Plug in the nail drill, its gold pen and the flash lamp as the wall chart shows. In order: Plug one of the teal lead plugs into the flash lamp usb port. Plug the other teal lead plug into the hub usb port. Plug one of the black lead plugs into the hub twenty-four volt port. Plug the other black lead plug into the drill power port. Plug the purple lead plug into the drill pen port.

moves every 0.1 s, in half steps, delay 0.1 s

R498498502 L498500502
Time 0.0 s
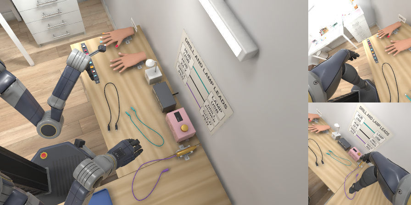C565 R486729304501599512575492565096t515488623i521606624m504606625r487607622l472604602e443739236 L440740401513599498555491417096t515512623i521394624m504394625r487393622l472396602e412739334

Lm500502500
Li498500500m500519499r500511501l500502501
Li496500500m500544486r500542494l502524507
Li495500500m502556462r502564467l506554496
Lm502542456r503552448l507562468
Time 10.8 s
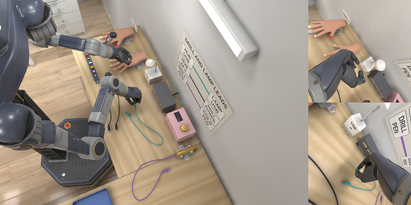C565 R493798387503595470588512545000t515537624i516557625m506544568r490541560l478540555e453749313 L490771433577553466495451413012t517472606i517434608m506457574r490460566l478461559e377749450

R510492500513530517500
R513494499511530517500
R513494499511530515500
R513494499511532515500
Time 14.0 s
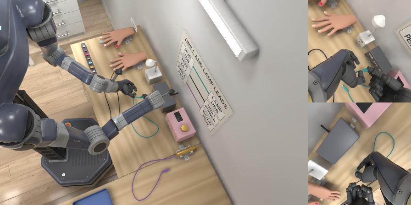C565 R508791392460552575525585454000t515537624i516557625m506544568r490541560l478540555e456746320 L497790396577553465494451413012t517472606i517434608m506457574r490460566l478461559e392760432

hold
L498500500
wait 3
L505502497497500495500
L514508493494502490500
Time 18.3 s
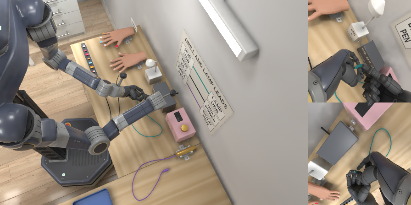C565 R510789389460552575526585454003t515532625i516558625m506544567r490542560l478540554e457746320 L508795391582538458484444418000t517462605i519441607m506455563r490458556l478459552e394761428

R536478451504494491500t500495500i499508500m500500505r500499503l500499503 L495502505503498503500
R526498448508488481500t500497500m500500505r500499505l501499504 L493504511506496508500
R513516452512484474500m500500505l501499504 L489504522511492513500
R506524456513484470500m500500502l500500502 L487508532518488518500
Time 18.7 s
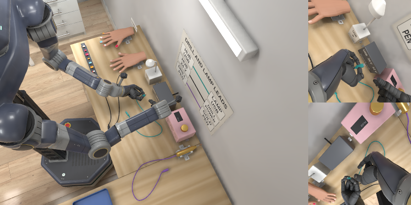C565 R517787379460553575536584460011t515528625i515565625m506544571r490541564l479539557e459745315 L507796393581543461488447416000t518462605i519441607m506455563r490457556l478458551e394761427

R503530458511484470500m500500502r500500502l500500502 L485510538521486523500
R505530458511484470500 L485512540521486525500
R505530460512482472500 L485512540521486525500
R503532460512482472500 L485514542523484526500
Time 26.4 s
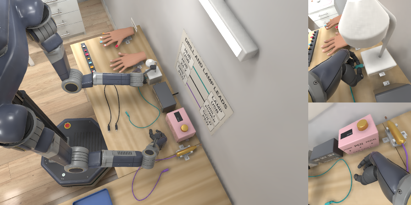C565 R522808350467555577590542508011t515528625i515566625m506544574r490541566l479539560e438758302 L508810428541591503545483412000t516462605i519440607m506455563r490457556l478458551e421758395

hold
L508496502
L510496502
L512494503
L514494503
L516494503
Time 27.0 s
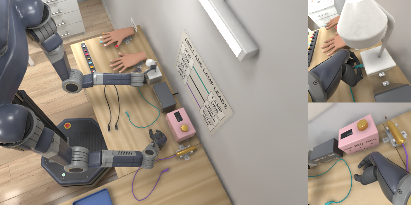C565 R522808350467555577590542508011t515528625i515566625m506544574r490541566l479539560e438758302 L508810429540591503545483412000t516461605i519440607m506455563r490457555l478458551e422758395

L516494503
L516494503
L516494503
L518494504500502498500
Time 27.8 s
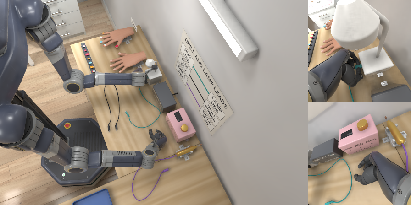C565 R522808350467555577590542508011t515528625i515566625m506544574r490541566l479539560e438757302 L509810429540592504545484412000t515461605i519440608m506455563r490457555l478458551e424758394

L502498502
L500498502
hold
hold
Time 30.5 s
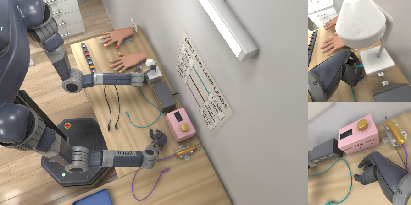C565 R522809350467555577590543508011t515528625i515566625m506544574r490541566l479539560e437758302 L508810429541591503544483412000t518462605i519440608m506455563r490456556l478458551e421759395

R486492509492492492500 Lt501496498i501507495m500501505r500502503l501502503
R480488516485488486500 Lt500507500i499496499m500501509r500501505l501502506
R472486523481484485500 Lt500510501i498492500m500499508r500502506l501502507
R468484526477482483500 Lt500510502i498491501m500500506r500501505
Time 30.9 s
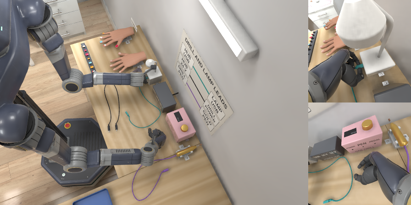C565 R520808352467562571592538510010t515529625i515565626m506544574r490541566l479539560e435759303 L508810429541591503544483412001t518464606i519440607m506456567r490458558l478460554e421759396

R467484527476482480500e478506499 L496496499t500507501i499495501m500500504r500500502l500501504
R469484528476480480500 L494486499t500503500r500500502l500500502
R469484528476480480500 L488472499t500499499r500501503
R467484529476480480500 L480456500501504496500t500496499i500503499m500500499r500501502l501500499
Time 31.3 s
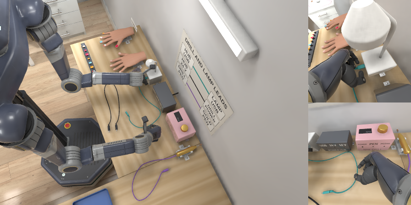C565 R513805357468578553595527517010t515529625i515565626m506544574r490541566l479539560e429760303 L507808429541591503545483412014t518474607i517432608m506456574r490459563l478461559e420759396

R465484529475480482500 L471440502500506492500t499500500i500501500m500501500r500500502l501500500
R463484529475480482500 L469428503500512484500t500498499i500503499m500500499r500499500l501500499
R465486527476482480500 L466422505501516476500t500501500i500500501m500500501r500500501l500500501
R465486527476482480500 L466420507502518472500
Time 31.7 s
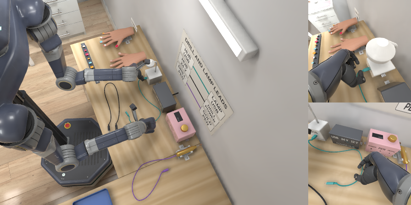C565 R506802362474591533595517528010t515529625i515565626m506544574r490541566l479539560e424762305 L502796429547588501539480410012t517472606i517434607m506457574r490460566l479461559e411761401

R465486529476480480500 L468420507503520470500t500501501i500499500
R465486529475480482500 L470418506501522469500
R465486527475480482500 L468420505500520471500
R465488527478480481500 L470426506502518474500e451484583
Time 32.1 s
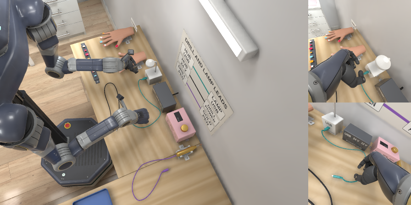C565 R499799368486598512592509539010t515529625i515565626m506544574r490541566l479539560e420762306 L496777430566575494520475405012t517472606i517434608m506456575r490460566l479461560e396763419

R465488527478480481500 L474434506501516476500
R465488527476482480500 L481450504500512480500
R464488525476482480500 L487468501501508488500
R464488525475480482500 L494484501
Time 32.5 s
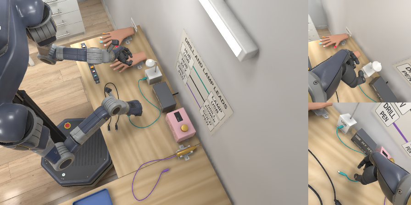C565 R492797373501600492586503551010t515529625i515565626m506544574r490541566l479539560e419763306 L491762431577562486503474403012t517472607i517434607m506456575r490460566l479461560e386758435

R464490525475480482500 L498494500500502498500
R466488525476480480500
R466490525476482480500
R466500523477484483500
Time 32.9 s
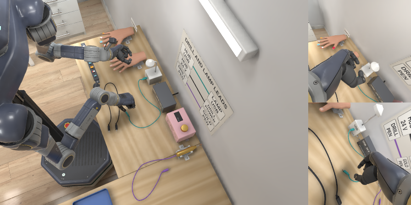C565 R485794378518595475577502563010t515529625i515565626m506544574r490541566l479539560e419763307 L490760431578561485501474403012t517472607i517434607m506456575r490460566l479461560e385758436

R471514518481484485500
R483524511488490491500
R491526502
R496516499
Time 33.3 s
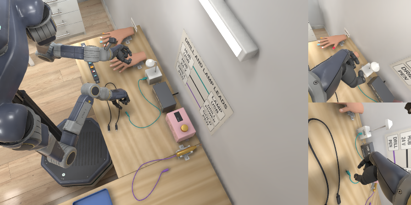C565 R480797382531588465571503571010t515529625i515565626m506544574r490541566l479539560e421762308 L490760431578561485501475403012t517472607i517434607m506456575r490460566l479461560e385758436

hold
hold
hold
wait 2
R500498498 L499500496
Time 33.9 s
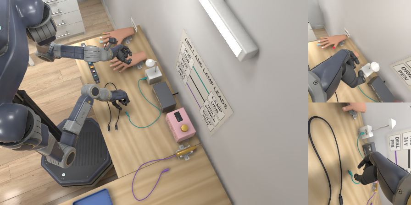C565 R479799382531588465570504571010t515529625i515565626m506544574r490541566l479539560e420762308 L490760431578561485501475403012t517472607i517434607m506456575r490460566l479461560e385758436

hold
hold
hold
R501508496500504498500
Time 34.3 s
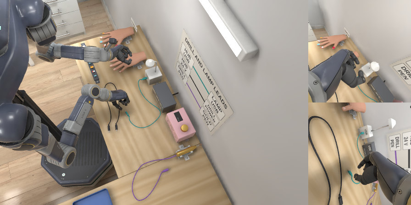C565 R480799382531588465570504571010t515529625i515565626m506544574r490541566l479539560e420762308 L490761430578561485501475403012t517472607i517434607m506456575r490460566l479461560e385758436

R506520491500510498500
R511532488500518500500
R513540489500522500500
R510538490500516500500
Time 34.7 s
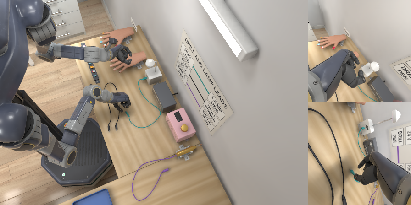C565 R482804380528588462577503563010t515529625i515565626m506544574r490541566l479539560e421762308 L490760430578561485501475403012t517472607i517434607m506456575r490460566l479461560e385758436

R506534493500510500500
R501528496502506500500
R498522498
R498512498
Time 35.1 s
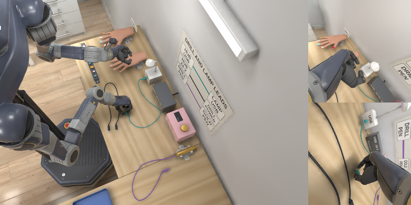C565 R483811379525588460582503558010t515529625i515565626m506544574r490541566l479539560e424762309 L490761430578561485501475403012t517472607i517434607m506456575r490460566l479461560e385758436

hold
hold
Rt500505500i500497500
Ri500496500
Rt499506500i500496500 L498498498
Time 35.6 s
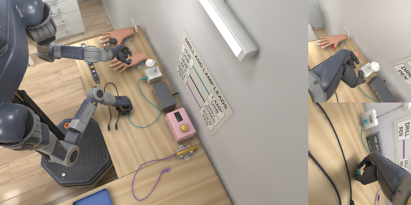C565 R483812379525588461582502558009t515530625i515564625m506544574r490541566l479539560e424762309 L490761430578561485501475403012t517472607i517434607m506456575r490460566l479461560e385758436

Rt500505500i501495500
Rt500505500i501494500
Rt500505500i501494500
Rt500505500i501492500
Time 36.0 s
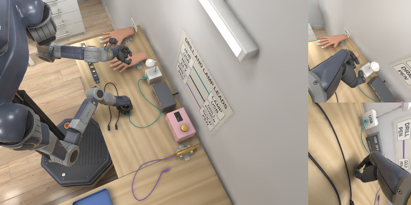C565 R483812379525588461581502558001t515536625i515561626m506544574r490541566l479539560e424762309 L490761430578561485501475403012t517472607i517434607m506456575r490460566l479461560e385758436

R495506495t500505500i501491499
Rt500503499i501494498
Rt501508497i502490496m500500498r500500498l500500498
R495504495m500500497r500500497l501500497
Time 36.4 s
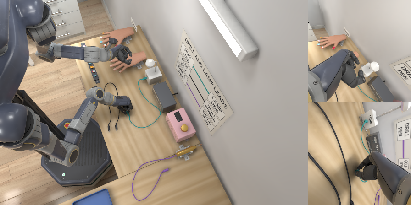C565 R483812379526588461581502558000t515539625i515559627m506544574r490541566l479539560e424762309 L490760430578561485501475403012t517472607i517434607m506456575r490460566l479461560e385758436

R495490495t501508498i502489497m500500497
R495474497t500508498m500500497r500500497l501500497
R500456498500502502500t500507498i501491498m500500497r500500497
R502446500502506502500i501492498m500500497l500501498
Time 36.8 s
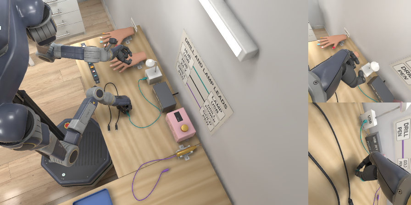C565 R483809379525588460582503558000t515539625i516558627m506544571r490541563l479539557e423762309 L490761430578561485501475403012t517472607i517434607m506456575r490460566l479461560e385758436

R508454502505514507500t501507498r499501498
R511470505510520512500
R515480505511526515500
R515488505513528515500
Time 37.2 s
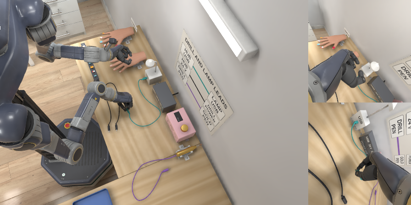C565 R484800380516591462587505550000t515539625i516558627m506544568r490541560l479540555e429761312 L490760430578561485501475403012t517472607i517434607m506456575r490460566l479461560e385758436

R518492504513530515500
R518492504513530517500
R518492504515530518500
R518494504515530516500
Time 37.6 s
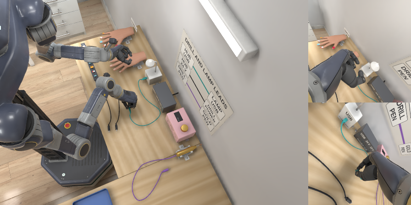C565 R488798382494596471595514528000t515539625i516558627m506544568r490541560l479540555e437758317 L490760430578561485501475403012t517472607i517434607m506456575r490460566l479461560e385758436

R516494503513530515500
R516494503513530515500
R516494503513530515500
R516494503513530517500e524486510
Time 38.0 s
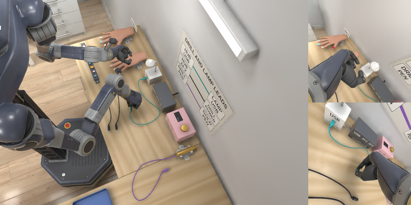C565 R491797383479596483597523509000t515539625i516558627m506544568r490541560l479540555e441756320 L490760430578561485501475403012t517472607i517434607m506456575r490460566l479461560e385758436

R516494502515530518500
R518494502515530516500
R516494502513528515500
R514494501513528515500 L497500497
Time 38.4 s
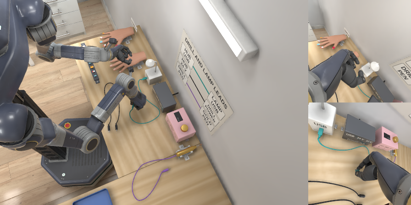C565 R494796385464593500593536490000t515539625i516558627m506544568r490541560l479540555e445753323 L490760430578561485501475403012t517472607i517434607m506456575r490460566l479461560e385758436

R514494503513530515500 L497508487498500500500
R514494503513530517500 L497516477494500499500
R514494501513530517500 L498526465492502500500
R514496501513530515500 L497534456490504500500
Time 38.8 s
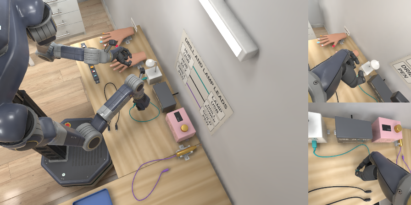C565 R497795387454587518583549474000t515539625i516558627m506544568r490541560l479540555e448751325 L490762428578560483501472404012t517472607i517434607m506456575r490460566l479461560e385757437

R514496503515530516500 L498536452490504500500
R514494503515530516500 L496536452490502500500e508500508
R512496501513530515500t502508498i501493498 L496536452488502499500
R512496501513530515500 L496538452488504499500
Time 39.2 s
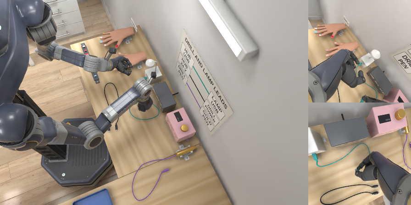C565 R501794388450578538569562462000t515539625i516558627m506544568r490541560l479540555e450750326 L490770418578558477499465406012t517472607i517434607m506456575r490460566l479461560e386757438

R514494503513530515500 L498538452490504500500
R512496503513530517500 L499536451490502500500
R512496503515528518500 L501536451488502499500
R512496503513528515500 L504538454490504500500
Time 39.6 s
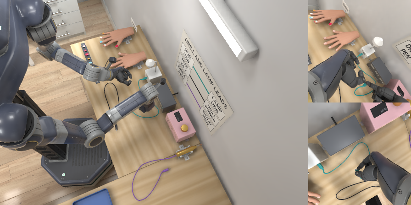C565 R504793390452567557550574455000t516539625i516558627m506544568r490541560l479540555e451749327 L490779407578556471497457410012t517472607i517434607m506456575r490460566l479461560e387757438

R510496502511528515500 L514536458492504500500
R508496502511526513500 L524534466
R506498501510518508500 L526526477498500500500
R504498501507512506500 L520516486
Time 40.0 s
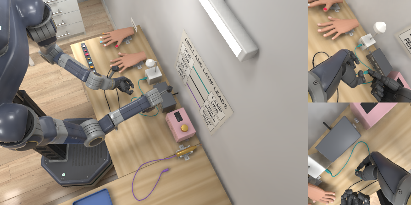C565 R507792391458555572531583454000t516539625i516558627m506544568r490541560l479540555e451748328 L494787398577553466495452413012t517472607i517434607m506456575r490460566l479461560e390759434

L510508494
hold
hold
hold
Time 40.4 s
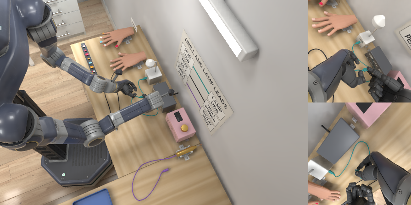C565 R508791392461552576526585455000t516539625i516558627m506544568r490541560l479540555e451749328 L497790396578553466495451413012t517472607i517434607m506456575r490460566l479461560e392760431

L505504495502500498500
L512510490505500497500
L518516484507498495500
L522520482510498494500
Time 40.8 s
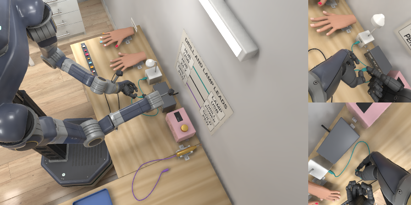C565 R508791392461552576526585455000t516539625i516558627m506544568r490541560l479540555e451749328 L499791396578553467494453412012t517472607i517434607m506456575r490460566l479461560e393761429

L522518484508500494500
L517514489505500497500
L514510493
R496500499500500502500 L512506494
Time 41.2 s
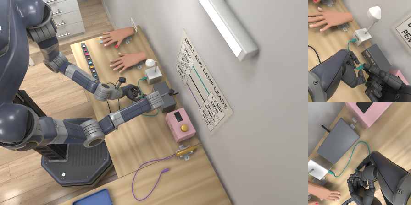C565 R508791392461552576526585455000t516539625i516558627m506544568r490541560l479540555e451749328 L504795392580552470493458409012t517472607i517434607m506456574r490460566l479461560e396762423

L507504497
hold
hold
Lt500496500i500504500
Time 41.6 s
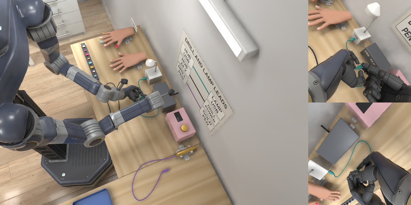C565 R508791392460552576526585455000t515539625i516558627m506544568r490541560l479540555e451748328 L505796392580552470494458409012t517472607i517434607m506457574r490460566l479461560e397762422

Lt500495500i500505500
Rt502509497i501491497
Rm500500499 Li500505500
Rr500501499l500500499 Lt500499500i500505500
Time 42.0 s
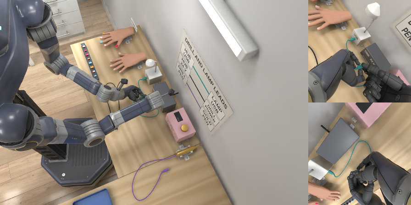C565 R508791392460552576526585455000t515539625i516557627m506544568r490541560l479540555e451748328 L505796392580552470494458409005t517468607i518438608m506457574r490460566l479461560e397762422

Lt500499500
Ri501493498 Lt500498500
Rt502508498 Lt500497500i500499500
Rm500500501r500499501l501500501 Lt501498498i501503498l500500499
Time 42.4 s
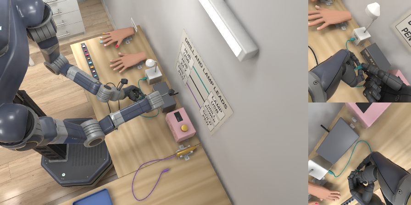C565 R508791392460552576526585455000t515539625i516558627m506544567r490542559l478540554e451748328 L506796392580552470493458409002t517466607i518441608m506457574r490460566l479461560e397762422

Lt501491495i502510495m500500498r500500497l500500497
Lt502485491i503516491m500500497l501500497
Lt502483490i503518489m500500497r500500497
Rt502506498i501495499 Lm500500497r500500497l501499497
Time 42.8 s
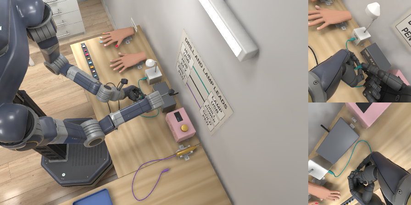C565 R508791392460552576526585455000t515539625i516557627m506544568r490541560l479540555e451748328 L506796392580552470494458409001t518465606i519442608m506456572r490460564l479461557e397762422

Rt500502500i500498500 Lm500500497
Rt500499500i500501500 Lt502483490i503518489m500500497r500500497
Rt500498500i499502500 Lm500500497r500500497l500500498
Rt500497499i499504499
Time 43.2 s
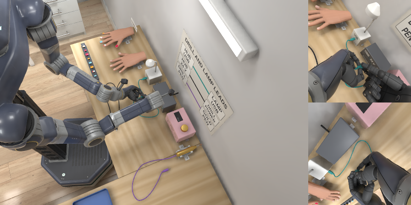C565 R508791392460552576526585455000t515537626i516558627m506544568r490541560l479540555e451748328 L506796392580552470493458409000t518465606i519442608m506456569r490460561l479460555e397762422

Rt500496500i499504500 Lt502482489i504518488m500500497r500499497l500500498
Rt500489500i499511499m500500502r500500502l500500502
Rt500491499i499507499m500499504r500499503 Lm500500497l500499498
Ri500504499r500499504
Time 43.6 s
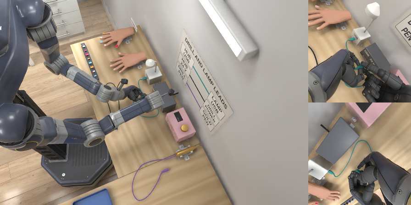C565 R507791392460552576526585455009t515530625i515565626m507544569r490541561l479540556e451748328 L506796392580552470493458409000t518465606i518442608m507456565r490459558l479460553e397762422

Rt500498499m500499503l500500502 Lm500499498r499499499
R500496498m500500502r500500502
R506490491r500500502l500500502
R514484483m500501502 Lr500499499l500499499
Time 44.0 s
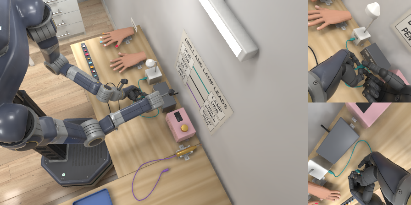C565 R508791392460552576526585455014t515526624i515567625m507543573r490540565l478540558e451748328 L506796392580552470493458409001t518465606i518442608m507455563r490458557l478459551e397762422

R527476471500500498500i500499500
R536472459l501499501 L498500500502498500500
R537482445500502492500t501505499i501495499m500500499r500500499l501499500 L498502500503496503500
R533502434502502484500t501500500i500499500m499500500r500501500l501499501 L498502502506494508500
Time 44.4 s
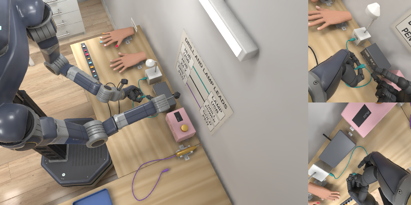C565 R515786384461552576527585455014t515526624i515567625m507544574r490540566l479539559e455746326 L506797392580553472495459409001t518465606i518442608m507455563r490458556l478458551e397763421

R525526426501504478500t500504499i500496499m500500499r500500499l500500499 L499506506511492515500
R522540421500506471500t500504499i500496499m500500497r500500497l500500498 L500510508514488520500
R518548420501506467500t499499500i499501500m500500501r500499500l500500501 L500512510518484522500
R518550420503506468500t500498501r500500501l500500501 L500512510519484525500
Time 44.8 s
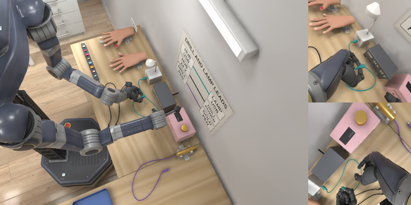C565 R522793368474558577541579454007t515531623i516562624m507544572r490540564l479539558e450751319 L506799394575564483506467406001t518465606i518442608m507455563r490457556l478458551e401763416

R520550420503506468500m500500502 L500514510519484527500
R519548422501506469500 L502514511519484527500
R516542430500506473500 L502514511519484525500e541486437
R514536439501506476500 L502514511519482525500
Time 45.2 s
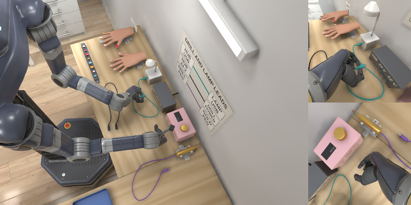C565 R527804350491560579556569454011t515528624i515566625m507543574r490540566l479539559e439758312 L506803397561579501523484404001t518465606i518442608m507455563r490458556l478458551e409762404

R510526457500504482500 L502516509517484524500
R506516475498502489500 L506514512516486522500
R502508490 L517514516513490517500
R498502500500502498500 L527514518508492512500
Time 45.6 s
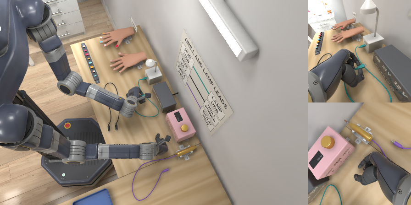C565 R530809342500561579563562453011t515528624i515566625m507543574r490540566l479539559e434759310 L507807401544588519536503407001t518465606i518442608m507455563r490458556l478458551e421757391

R498498502 L529510517
R498498502500500500500 L524506512
L511502507
L502500502
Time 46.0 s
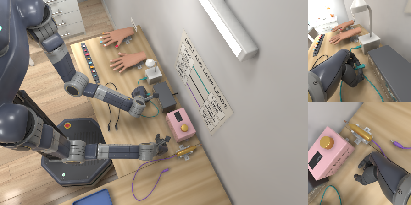C565 R530810342500561580563562453011t515528624i515566625m507543574r490540566l479539559e433759310 L512809403541589521537505407001t518465606i518442608m507455563r490457556l478458551e427754389

hold
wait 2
L498498502502500500500
R498498502
R497498503
